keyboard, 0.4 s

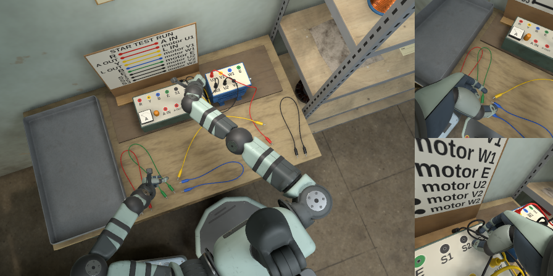R -76 1308 559, -41 90 16, 63 15 77, 9, tips 13 24 104, 13 54 105, 5 37 62, -8 34 55. L -178 1258 150, 67 65 35, 73 -65 -20, 18, tips 12 -18 104, 13 -61 105, 6 -36 62, -8 -34 55. Base. Camera 2268, 0 97 24, 100 0 0

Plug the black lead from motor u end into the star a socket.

R> x7 thumb 0 4 0 index 1 -6 0
